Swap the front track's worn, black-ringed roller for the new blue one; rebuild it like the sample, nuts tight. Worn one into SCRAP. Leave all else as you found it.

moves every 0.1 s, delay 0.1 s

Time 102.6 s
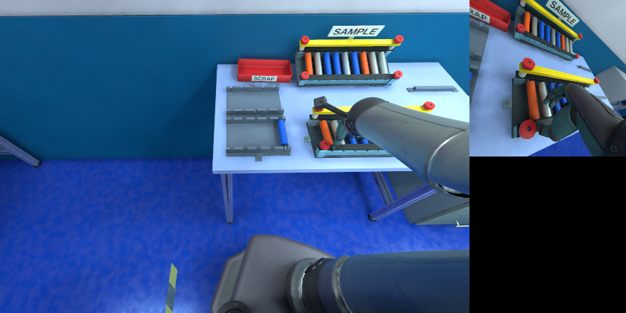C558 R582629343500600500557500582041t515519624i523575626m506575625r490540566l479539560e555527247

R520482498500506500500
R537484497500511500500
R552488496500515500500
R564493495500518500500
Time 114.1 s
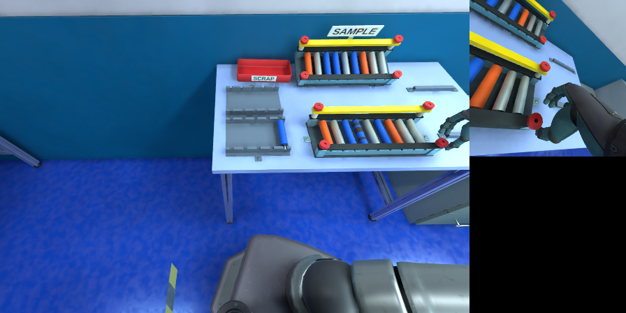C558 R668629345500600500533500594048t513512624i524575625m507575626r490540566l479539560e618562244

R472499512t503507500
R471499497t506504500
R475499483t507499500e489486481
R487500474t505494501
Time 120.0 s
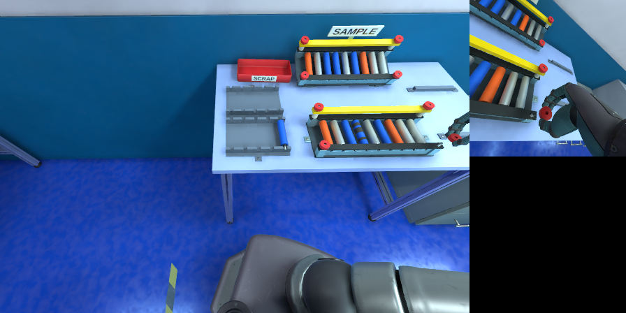C558 R667623338500600500533500594023t515528624i523565626m507566625r489543556l478542551e615558237

R523522499r500500501
R513530499
R506534499t500507498i500497499
R501533500e510515499
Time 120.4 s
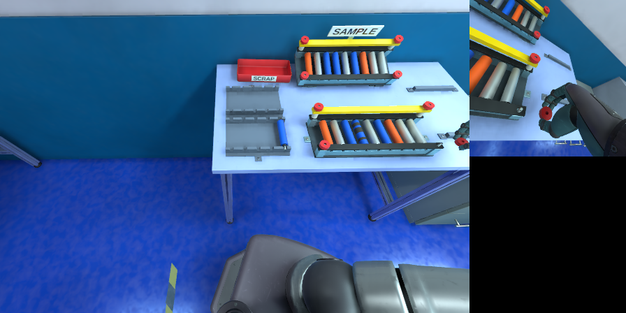C558 R676631338499600500533500594023t515528624i523565626m506566625r490543557l478542551e620566239

R500529500
R499521500m501497499
R499514499
R498508499
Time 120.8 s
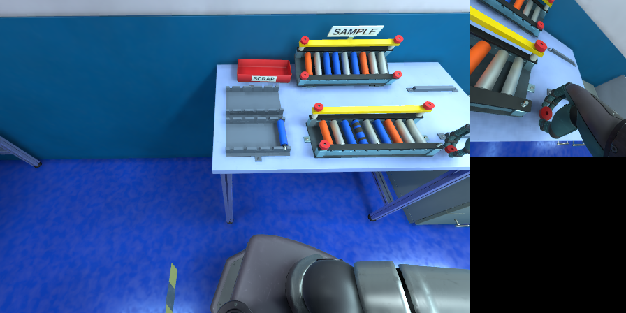C558 R676639338500600500533500594023t515528624i524565625m506566625r490543557l478542551e622569239

R499503500
hold
R499499500
hold
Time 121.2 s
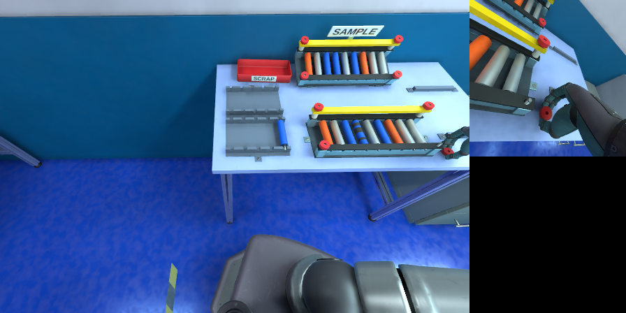C558 R676642338500600500533500594023t515528624i524565625m507566625r490543557l478542551e623570239

hold
Rt500504500i500498500m500498500
Rt500499500i500499500m500499500
Rt500498500i500502500m500502500
Rt500496500i500504500m500504500
Rt500493500i500509500m500508500r500500502l500500501
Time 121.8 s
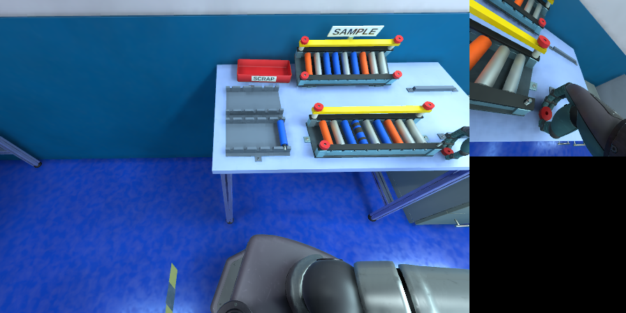C558 R676641338500600500533500594025t515526624i524565626m507567625r490543557l478542551e623570239

Rr500498503l501497503
Rr501497504l501499503
Rt500499500r500498504l501498505
Rm499500500r500498503
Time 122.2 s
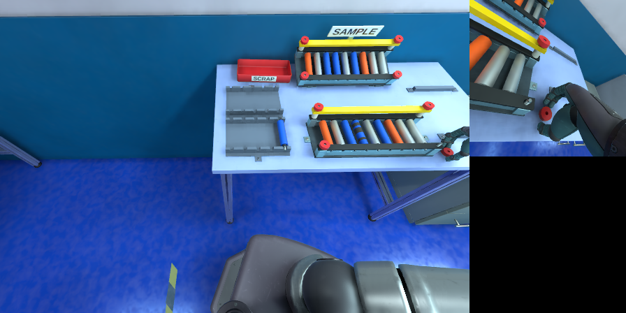C558 R676641338500600500533500594040t515519624i524574626m507574625r490540560l478540554e623570239

Rr500500502l501499504
R499498499r500500502
R499496499r500500502
R499491499r500500502l500500501
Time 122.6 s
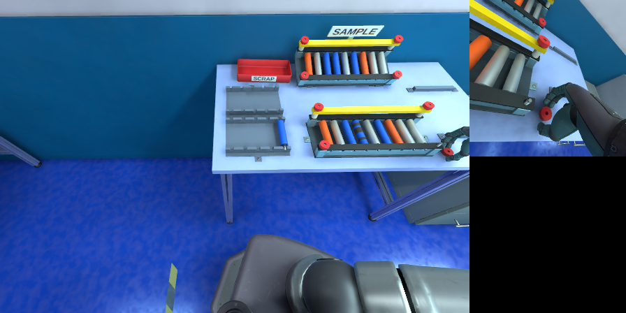C558 R676641338500600500533500594040t515520624i524574626m506574625r490540564l479539559e623569239

R499486500
R499478500r500501501
R499471500r500501501
R497467499500499500500
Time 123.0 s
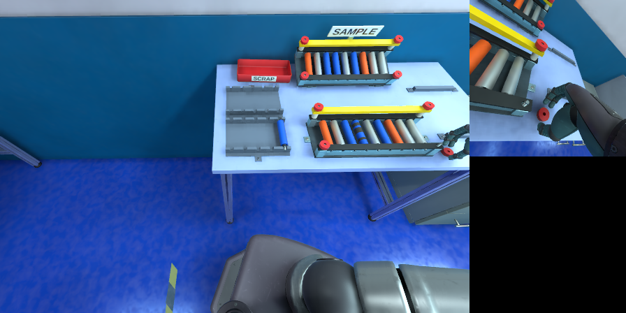C558 R676637338500600500533500594040t515520624i524574626m506574625r490540565l479539559e621567239

R494466499500497500500
R488471499500493500500
R481479499500488500500
R475487499500483500500
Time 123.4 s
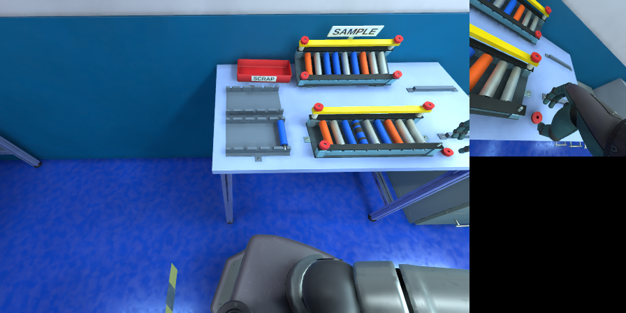C558 R675628338500600500531500595040t515520624i524574626m506574625r490540566l479539559e620565239

R470493499500480500500
R470496499500480500500
R471498499500482500500e505510490
R477499499500486500500e504509492
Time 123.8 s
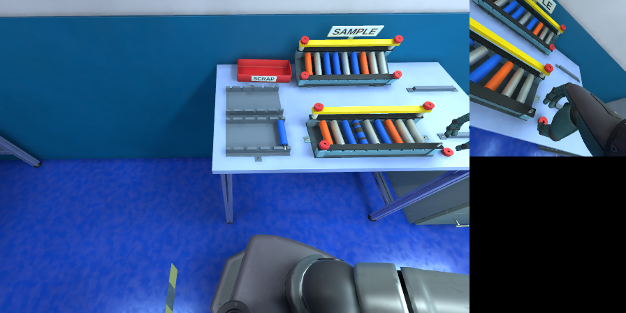C558 R667625338500600500512500599040t515520624i524574626m506574625r490540566l479539559e620565236

R485499499501491500500e503506495
Re502503498
hold
hold
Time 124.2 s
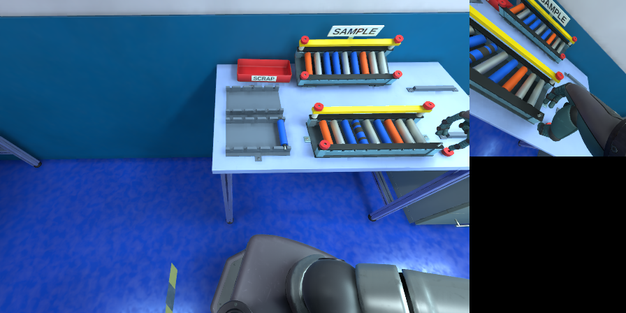C558 R661625338500600500499500600040t515520624i524574626m506574625r490540566l479539559e621567234

hold
R499501499t501503500i499498500m500498500
R499505499t501507499i499496499m500496499r500500498l500500498
R499511499499500500500t500502500i500498500m500499500r499500500l501500500
R500516499t500506499i500496499m500497499r500500499l500500499
